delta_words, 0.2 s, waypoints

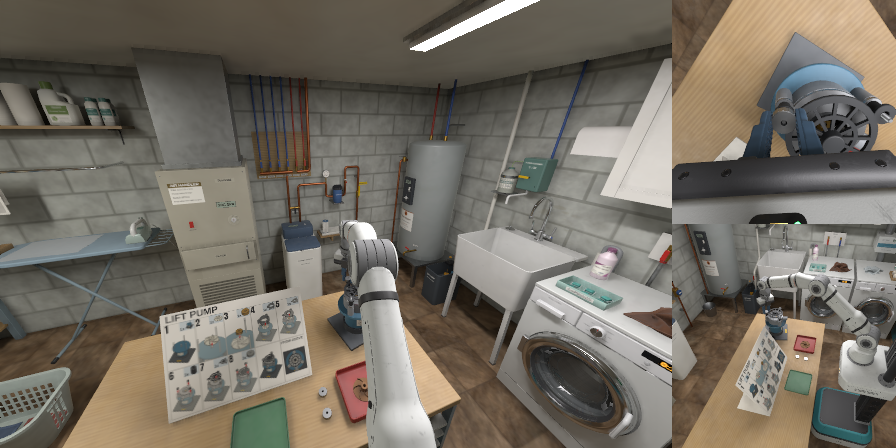R 51 572 770, 0 100 0, 92 0 -39, 24. Base. Camera 780, 0 39 92, 100 0 0

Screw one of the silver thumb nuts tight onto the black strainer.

R right 1 away 1 cw 29 close 24 B500500500
